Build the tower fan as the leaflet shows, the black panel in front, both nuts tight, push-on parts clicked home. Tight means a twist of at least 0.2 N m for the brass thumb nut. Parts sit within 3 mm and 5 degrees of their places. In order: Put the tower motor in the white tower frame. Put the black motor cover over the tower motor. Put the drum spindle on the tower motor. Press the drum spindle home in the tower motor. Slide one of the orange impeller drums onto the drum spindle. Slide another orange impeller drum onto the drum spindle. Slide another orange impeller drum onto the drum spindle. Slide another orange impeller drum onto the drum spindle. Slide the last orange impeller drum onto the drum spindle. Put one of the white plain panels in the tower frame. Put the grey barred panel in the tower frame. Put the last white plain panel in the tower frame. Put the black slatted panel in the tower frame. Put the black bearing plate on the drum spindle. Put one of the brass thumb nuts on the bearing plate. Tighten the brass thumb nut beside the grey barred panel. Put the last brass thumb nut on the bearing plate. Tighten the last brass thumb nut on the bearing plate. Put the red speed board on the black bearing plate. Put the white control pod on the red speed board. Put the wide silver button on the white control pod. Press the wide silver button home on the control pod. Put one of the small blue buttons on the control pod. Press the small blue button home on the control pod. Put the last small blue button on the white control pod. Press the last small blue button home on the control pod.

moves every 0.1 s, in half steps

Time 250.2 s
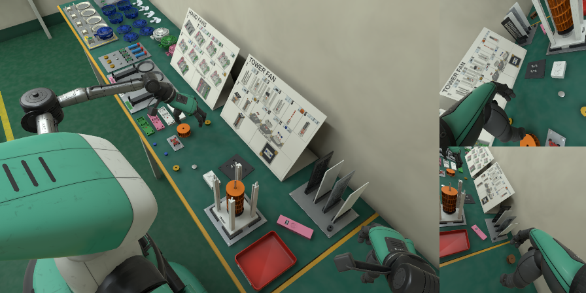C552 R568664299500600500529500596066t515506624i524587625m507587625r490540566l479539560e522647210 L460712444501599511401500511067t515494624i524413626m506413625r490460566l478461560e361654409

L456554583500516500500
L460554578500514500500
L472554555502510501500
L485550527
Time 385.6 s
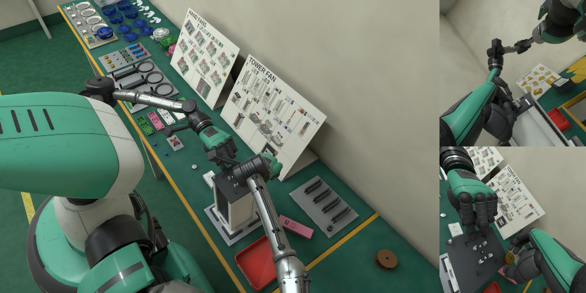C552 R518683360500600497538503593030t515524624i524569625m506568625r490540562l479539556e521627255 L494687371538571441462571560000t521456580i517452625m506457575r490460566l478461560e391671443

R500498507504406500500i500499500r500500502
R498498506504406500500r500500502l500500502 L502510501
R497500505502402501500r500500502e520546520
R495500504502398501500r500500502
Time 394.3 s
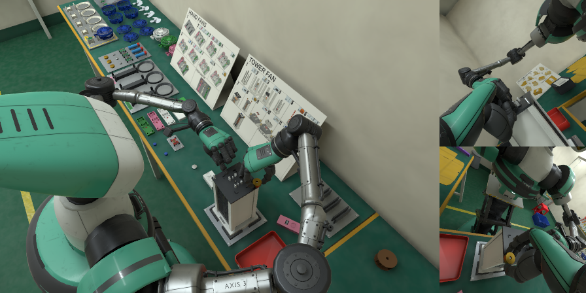C552 R517684360500600500400500501020t515526624i524561626m507560626r490540566l478539560e528639282 L494687371538571440462571560000t521456580i517449625m506457575r490460566l478461560e391671443

R502498501500594500500t501506499i499496498m500498498
R502498501499596502500t501512498i499494498m499497497r500500497l501500497e489490414
R500496500502596501500t502516496i499493498m499494497
R500496500502596501500r500500497
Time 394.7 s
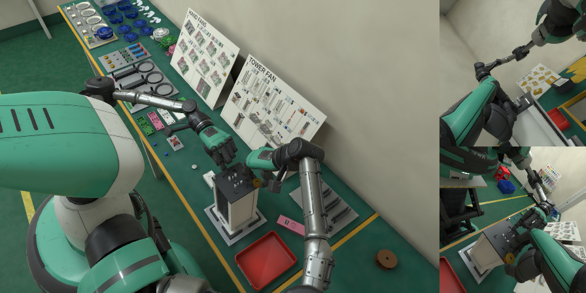C552 R517684360500600499425501566017t513527624i524559625m506559625r490540564l479539557e526637265 L494687371538571440462571560000t521456580i517449625m506457575r490460566l478461560e391671443

R499496502502596501500t504515496i499492498m500494498r500500497l501500498e475480432 Li499500499
R499496502502596501500l501500498 Li499500499
R499496502502594501500r500500497l500500498 Li499500499
R502496501500592500500r500500497l500500498 L504510498i499500499
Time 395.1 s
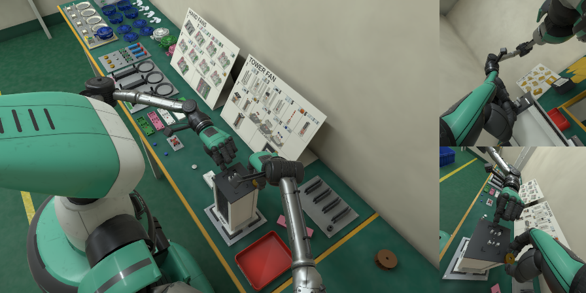C552 R518684360499600500486500599016t513527624i524558626m506559625r490540561l479539555e521633253 L494687371538571440462571560000t521456580i517449625m506457575r490460566l478461560e391671443

R504496500500590500500 Li499500499
R504496500501592498500t505515496r500501498l500501498e492460512
R504496500499594497500
R504498498498594499500
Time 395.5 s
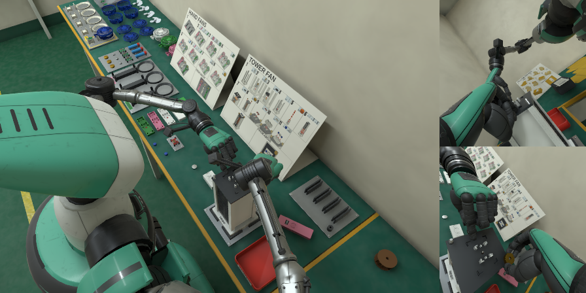C552 R518683360499600500552500586016t514527624i525559626m506559625r490541558l479540552e520626254 L494687371538571441462571560000t521456580i517450625m506457575r490460566l478461560e391671443

R502498497500596500500i498492497r500501499l500501499e502454570
R500500496498598499500
R499500497497598498500e497450596
R499502497497596498500i498491497m500495498r499501499l500501499
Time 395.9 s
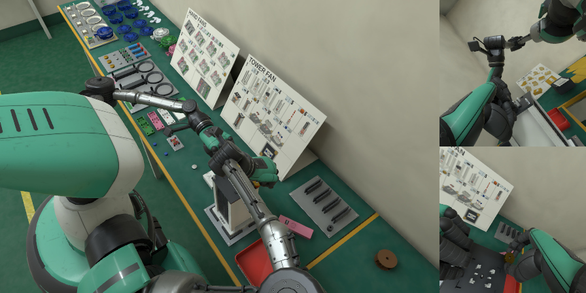C552 R518683359499600501595500531016t515528624i524560626m506559625r490542557l478541552e520617271 L494687371538571440462571560000t521456580i517450625m506457575r490460566l478461560e391671443

R499502497498584499500
R501504498498570499500e492486571 Li499499499
R501506498497544501500
R500504500497518501500
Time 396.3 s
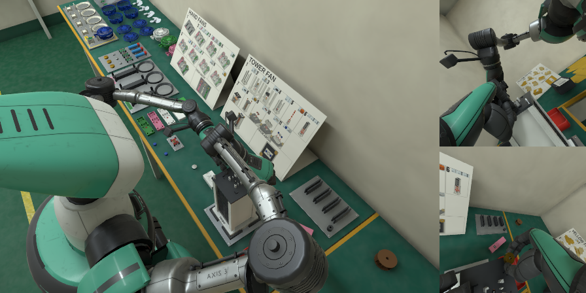C552 R518684359501600501598500481016t515528624i524560626m506558625r490542556l478542551e519613285 L494687371538571440462571560000t521456580i517449625m506457575r490460566l478461560e391671443

hold
hold
R501506498497494501500t502513497m500496499r500501500
R500506500496486502500t501506499i499496499m500498500
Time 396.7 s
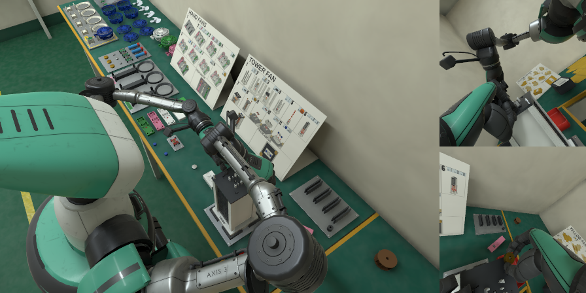C552 R518684359501600501598500480016t515528624i524560626m506558625r490542556l478542551e519613285 L494687371538571441462571560000t521456580i517449625m506457575r490460566l478461560e391671443

R500506500496468502500t500499500i500501500m500501500r500499500
R500504500497448501500r500499500
R503502499498424499500t499498500i500501500m500502500e506514428
R504498500500404500500t500497500i500501500m500502500
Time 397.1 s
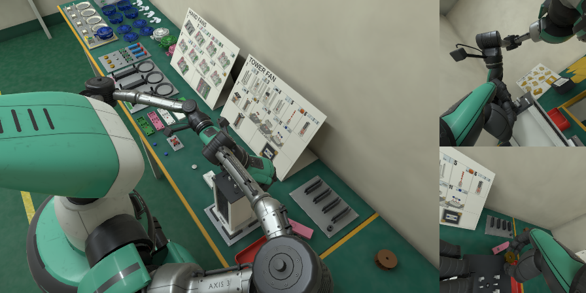C552 R518684359500600499599500517020t516527624i525563626m506560625r490542556l478542551e520615276 L494687371538571440462571560000t521456580i517449625m506457575r490460566l478461560e391671443

R504496500500394500500t500495500i500503500m500504500e502540394
R506496502501392498500t499495500i499507499m500508500r500500503l500498503
R507496504503396499500t499499500i499505499r500499504l500499503
R506498506502402501500t500502500m500504500r500499507l501498506e495540442 L503512499
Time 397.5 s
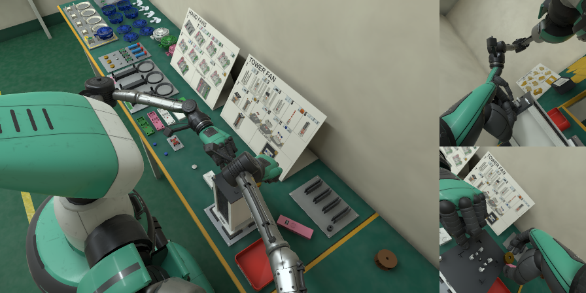C552 R519683359501600499558501581031t515522624i524568625m506568625r490541559l478541553e520625256 L494687371538571441462571560000t521456580i517449625m506457575r490460566l478461560e391671443

R503498507502404501500t500503500l501500503
R500498504503406499500r500499504l500500503
R498500503503406499500r500500502l500500502
R496502502500402500500t500501500r500500502e521542526
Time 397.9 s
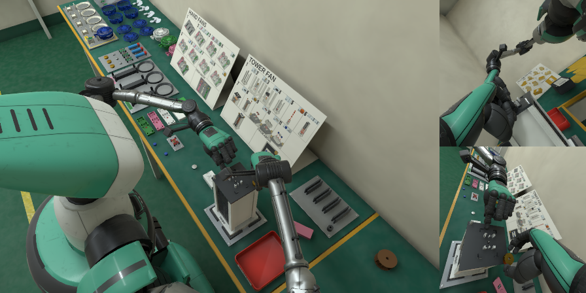C552 R518683360502600500492501600029t515524624i524569625m506569625r490540565l478540557e521632253 L494687371538571441462571560000t521456580i517449625m506457575r490460566l478461560e391671443

R494502501500398500500
R497502501502394501500l500500501
R498502499501392503500e523516575 Li499500499
R498504499499392502500t499502500l501499501
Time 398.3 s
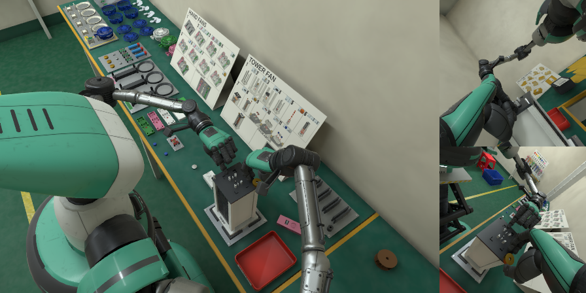C552 R517684360501600501425501566029t515524624i524569625m506569625r490540566l478540559e526638264 L494687371538571441462571560000t521456580i517449625m506457575r490460566l478461560e391671443

R500502500500392500500 Li499500499
R501504498499392502500e509508596 Li499500499
R503504499497400501500
R506504499497416501500i500499500e495492573
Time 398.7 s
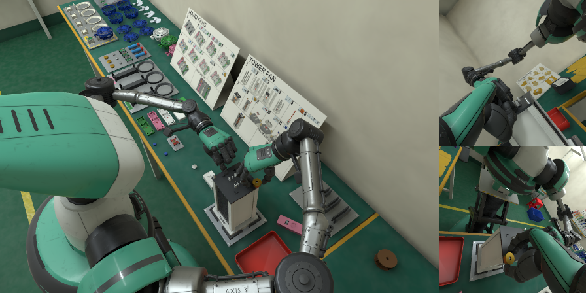C552 R517684360500600502400500495028t515525625i523569625m506569625r490540566l479539559e528640283 L494687371538571440462571560000t521456580i517449625m506457575r490460566l478461560e391671443

R505506496498442499500 Li499501499
R505504496498472499500 Li499501499
Li499501499
Li499501499
